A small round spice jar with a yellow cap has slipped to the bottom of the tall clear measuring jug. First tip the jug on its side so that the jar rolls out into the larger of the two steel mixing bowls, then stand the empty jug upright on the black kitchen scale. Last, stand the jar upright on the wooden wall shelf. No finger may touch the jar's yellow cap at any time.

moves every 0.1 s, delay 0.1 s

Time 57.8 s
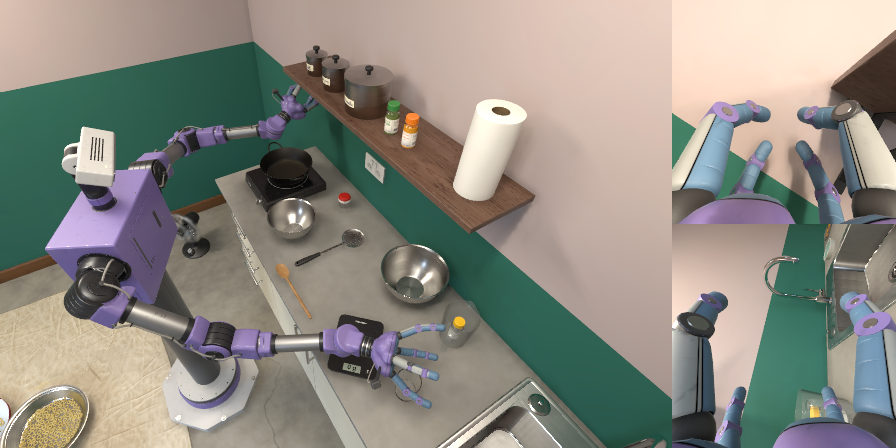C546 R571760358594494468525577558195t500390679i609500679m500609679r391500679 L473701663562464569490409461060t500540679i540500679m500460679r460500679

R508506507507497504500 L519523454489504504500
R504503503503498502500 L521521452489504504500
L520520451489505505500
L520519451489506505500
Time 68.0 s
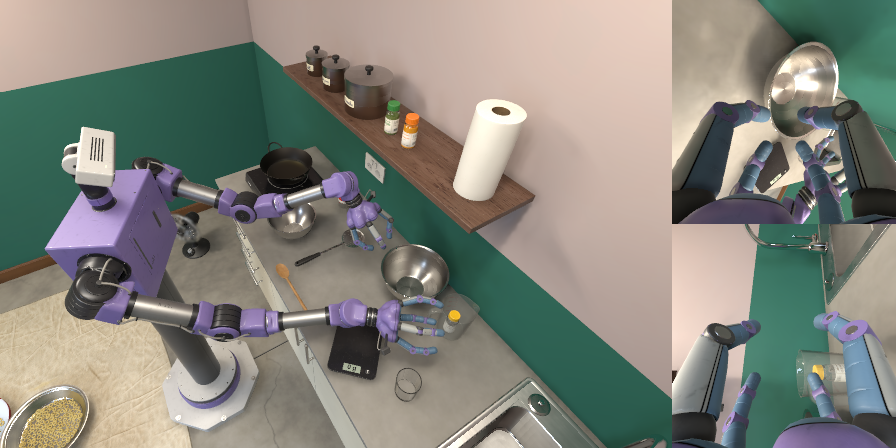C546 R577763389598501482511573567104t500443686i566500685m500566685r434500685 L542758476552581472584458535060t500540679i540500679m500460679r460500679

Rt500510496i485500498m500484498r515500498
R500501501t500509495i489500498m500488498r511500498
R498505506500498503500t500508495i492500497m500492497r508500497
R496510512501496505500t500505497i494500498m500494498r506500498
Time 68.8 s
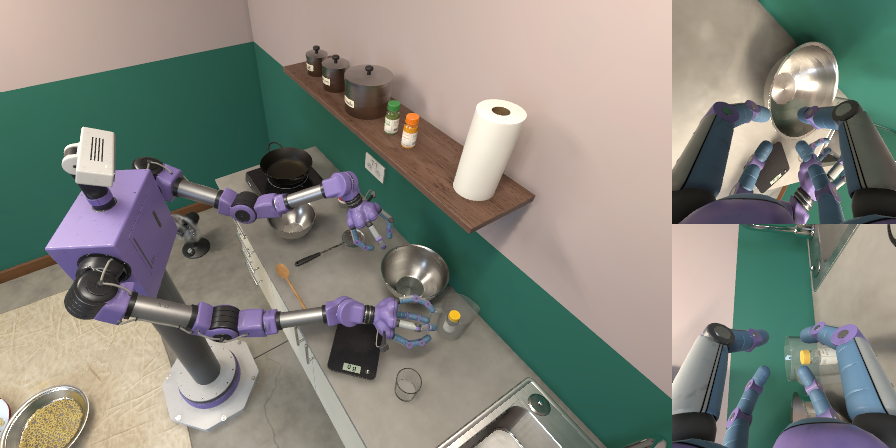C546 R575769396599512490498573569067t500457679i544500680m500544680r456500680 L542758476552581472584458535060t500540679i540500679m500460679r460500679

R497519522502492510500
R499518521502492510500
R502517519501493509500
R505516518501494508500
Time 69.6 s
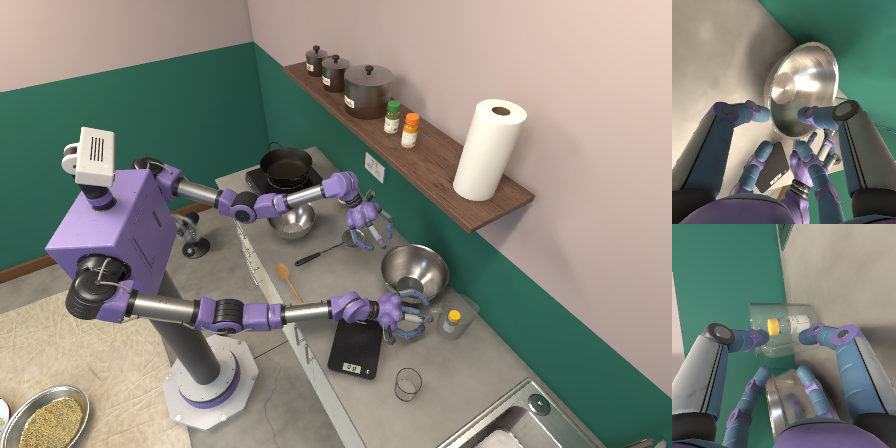C546 R577784411594533508471567568066t500457679i542500679m500542679r458500679 L542758476552581472584458535060t500540679i540500679m500460679r460500679

R511505501500500501500
R510505500
R508504500
hold
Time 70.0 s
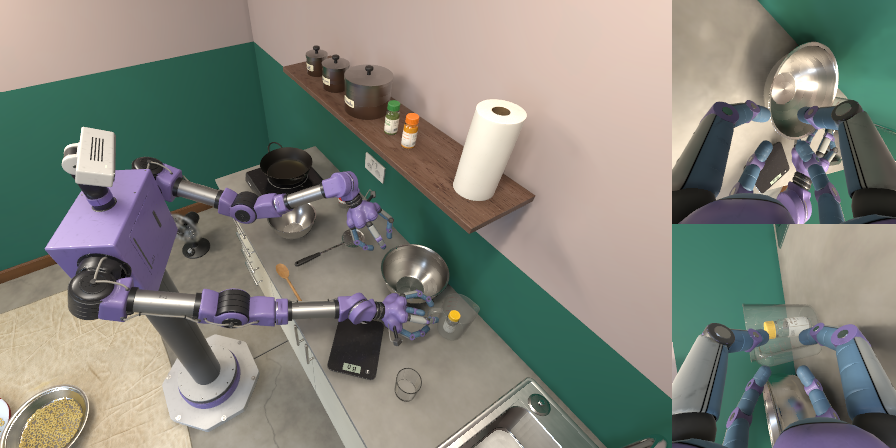C546 R581786412594533508471567569066t500457679i542500679m500542679r458500679 L542758476552581472584458535060t500540679i540500679m500460679r460500679

R500500501
hold
hold
Rt500508500i493500500m500493500r507500500
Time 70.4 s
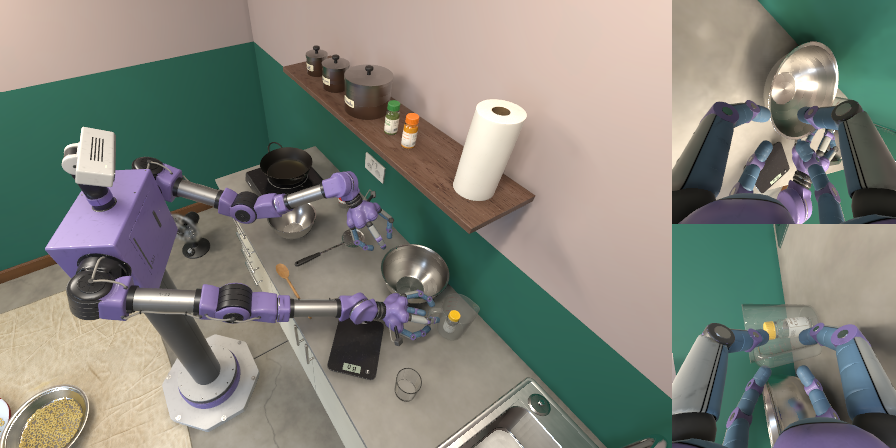C546 R582787412594534508470567569066t500457679i542500679m500542679r458500679 L542758476552581472584458535060t500540679i540500679m500460679r460500679

Rt500512500i488500500m500488500r512500500
Rt500513500i488500500m500488500r512500500
Rt500513500i488500500m500488500r512500500
Rt500512500i487500500m500487500r513500500
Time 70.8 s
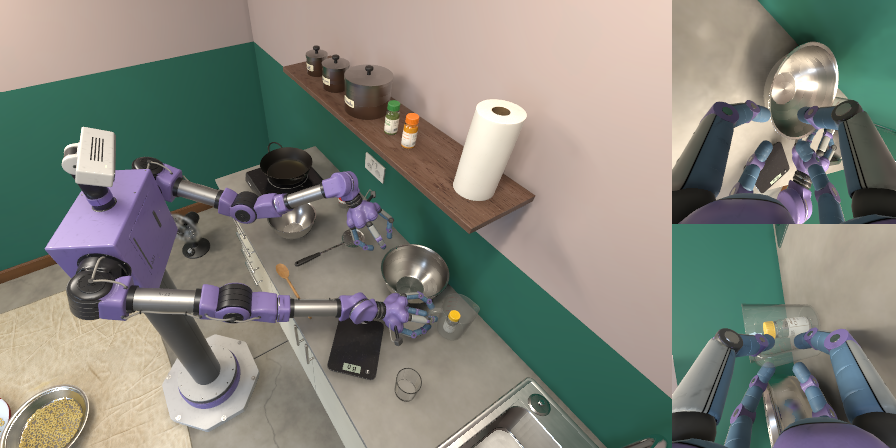C546 R582787412594534508470567569043t500470679i532500679m500532679r468500679 L542758476552581472584458535060t500540679i540500679m500460679r460500679

Rt500502499i496500499m500496499r504500499
Rt500503497i494500496m500494496r506500496
Rt500504496i493500495m500492494r507500495
Rt500508496i490501495m500489495r510500495
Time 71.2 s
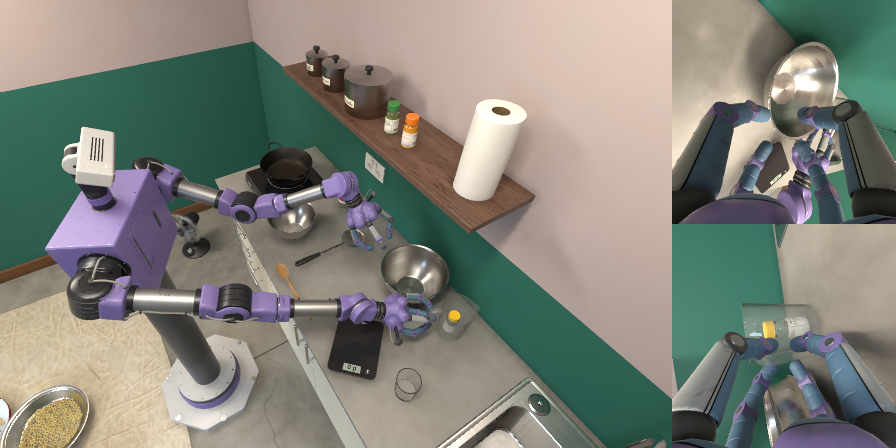C546 R582787412594534508470566569030t500476678i526499678m500526678r475500678 L542758476552581472584458535060t500540679i540500679m500460679r460500679

Ri489501496m501489496
Rt500507498i488501496m501489496r510500496
Rt500507497i488501494m502487494r511499495
Rt500508497i487502494m502486494r512499494
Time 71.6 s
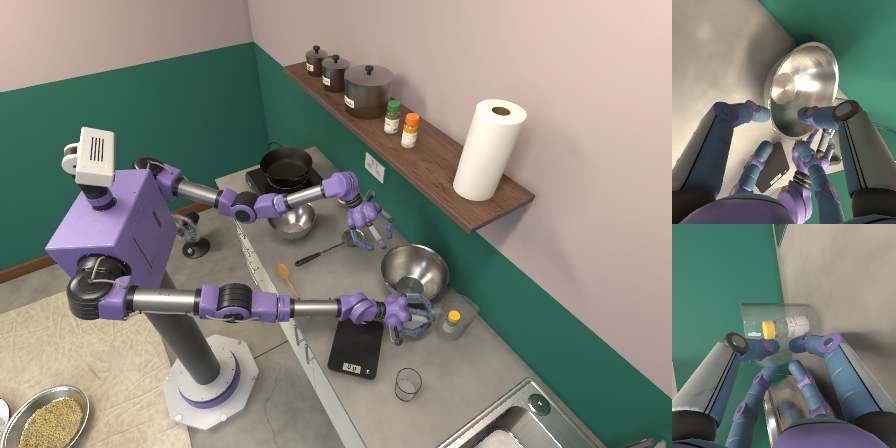C546 R582787412594534508470566569027t500478678i524499678m499525678r476500678 L542758476552581472584458535060t500540679i540500679m500460679r460500679

hold
Rr512499494
hold
R501498499
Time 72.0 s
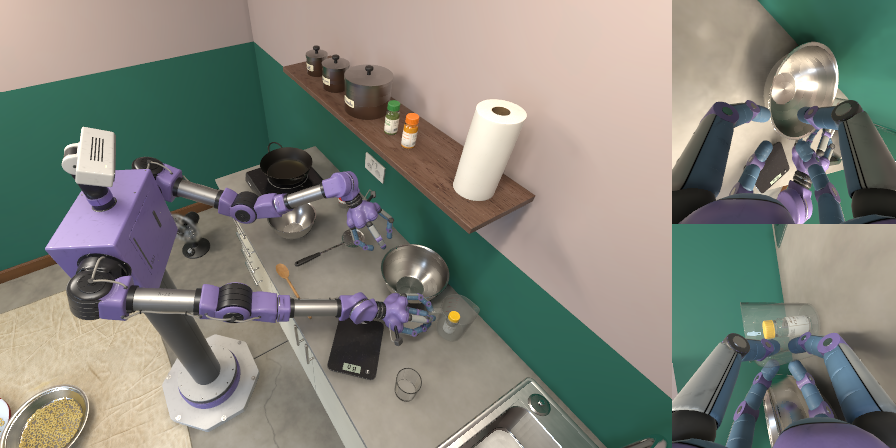C546 R582787412594534508470566569026t500479678i523499678m499524678r476500678 L542758476552581472584458535060t500540679i540500679m500460679r460500679

hold
hold
L500500500
Ri488504494m503486493r513498494
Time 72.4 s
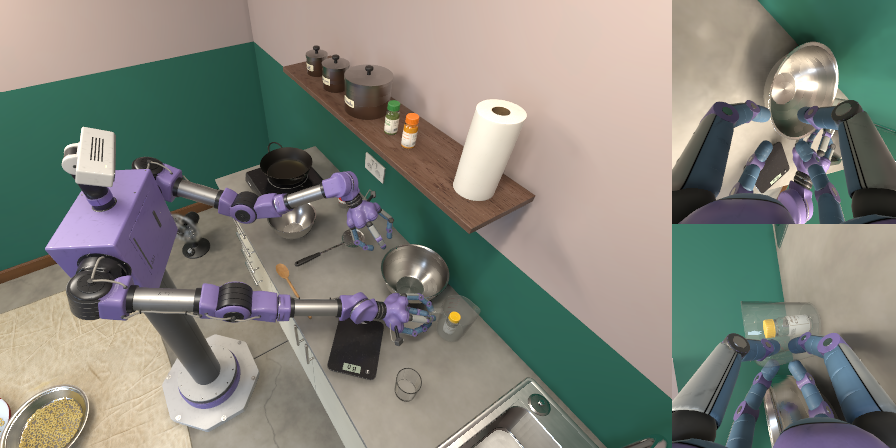C546 R582786412594534508470566569026t500479678i523499678m499524678r476500678 L542758476552581472584458535060t500540679i540500679m500460679r460500679

R499500500
R495500500
R490500499
R486499499
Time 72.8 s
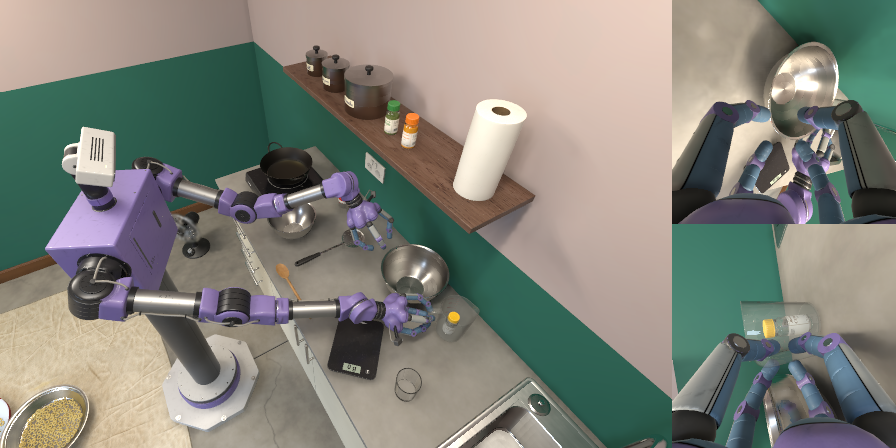C546 R581787412593535508470566569026t500479678i523499678m499524678r476500678 L542758476552581472584458535060t500540679i540500679m500460679r460500679

R485499499
R484499499
R483499498
R482499498 L500500500
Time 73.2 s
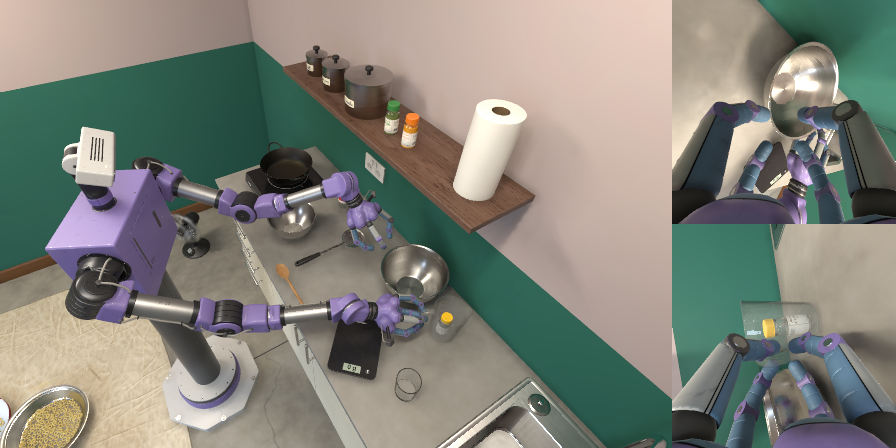C546 R574787411594535508470566569026t500479678i523499678m499524678r476500678 L542758476552581472584458535060t500540679i540500679m500460679r460500679

R482499498
R482500498
R482500498i489505494m504486493r513497493
R481499499
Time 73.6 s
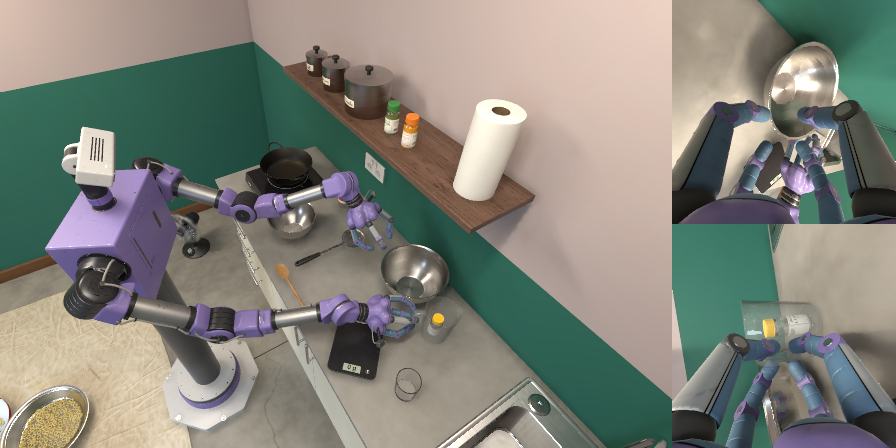C546 R565787410594534508470566569026t500479678i523499678m499524678r476500678 L542758476552581472584458535060t500540679i540500679m500460679r460500679

R481499499
R482500498
R485500498
R487499499
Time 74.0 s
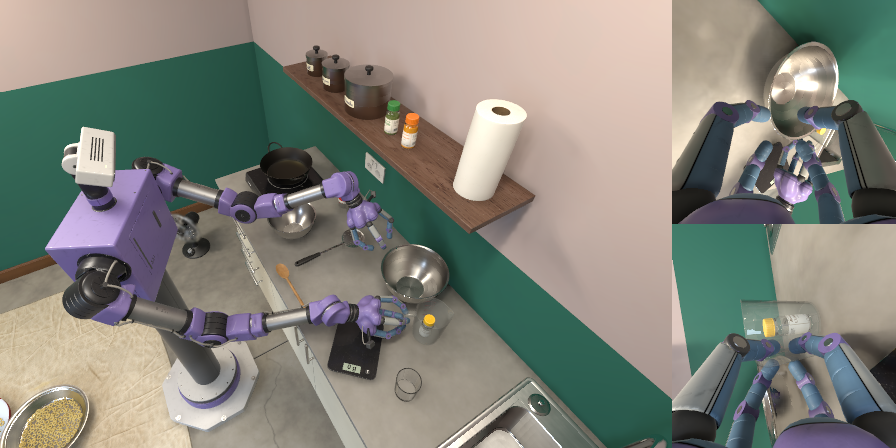C546 R558786410594534508470566569026t500479678i523499677m499524678r476500678 L542758476552581472584458535060t500540679i540500679m500460679r460500679

R491499500
R496500500
hold
Ri489505495m505486493
hold
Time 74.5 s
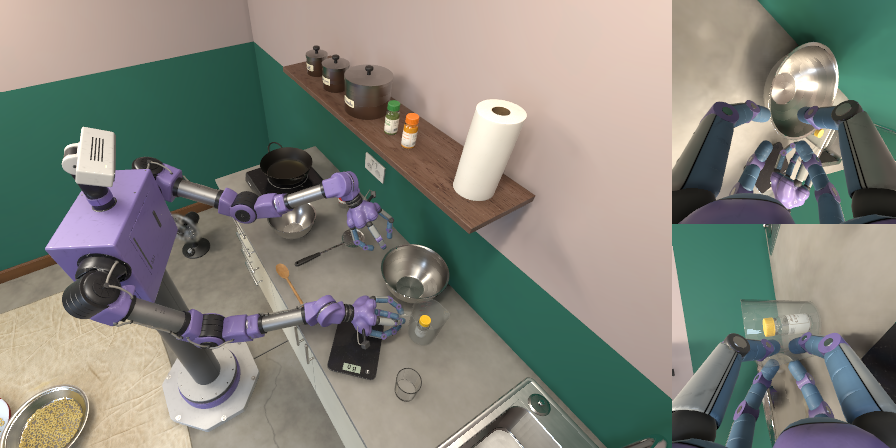C546 R555786409594534508470566569026t500479678i523500677m499524678r476500678 L542758476552581472584458535060t500540679i540500679m500460679r460500679

Rt500503499i494503498m503493497r507499497
Rt500501500i499500500m499500500r501500500
Rt500498500i502500500m500502500r498500500
Rt500496500i504500500m500504500r496500500
Rt500491500i508500500m501507500r493499499
Rt500490500i509501500m501507500r492499499
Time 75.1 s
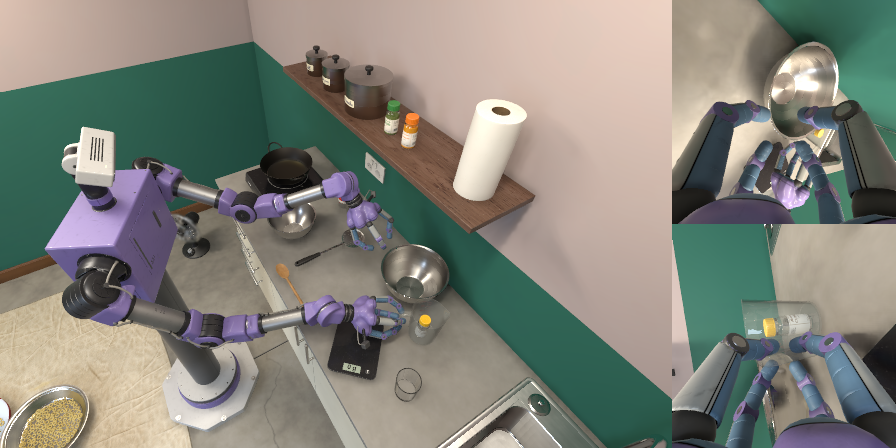C546 R555786409594534508470566569031t500477678i525499678m499527679r474501679 L542758476552581472584458535060t500540679i540500679m500460679r460500679

Rt500494500i505501500m501504500r495499500
Ri502501501m501501500r498500501
Rt500500501
hold
R500501498
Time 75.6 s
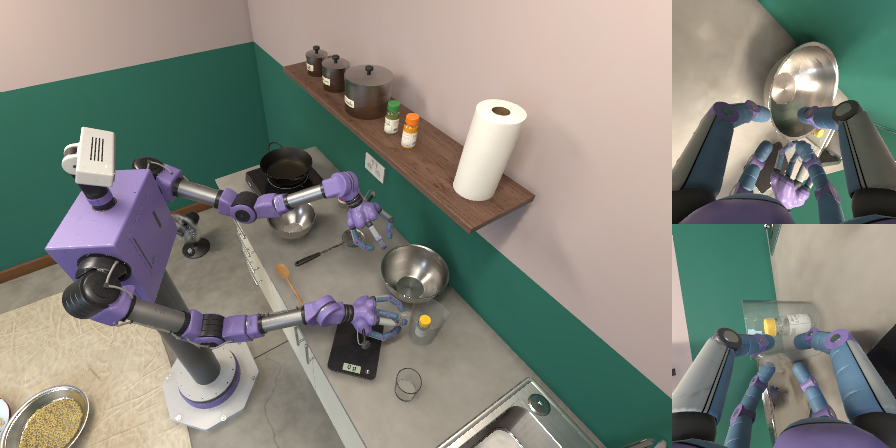C546 R555786409594534508470567569045t500468679i533500679m500533679r467500679 L542758476552581472584458535060t500540679i540500679m500460679r460500679

R500501495500502499500
R501501491500504499500
R501501489500505498500
R501502488500506498500
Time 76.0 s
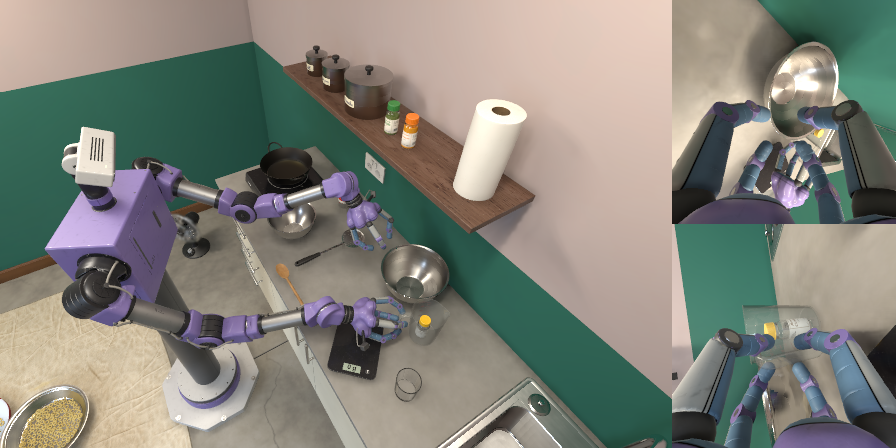C546 R555786407594533505474567570045t500468679i533500679m500533679r467500679 L542758476552581472584458535060t500540679i540500679m500460679r460500679

R501502488500507498500
R501501488499507498500
R501502487499506499500
R502502488500506499500m500499501
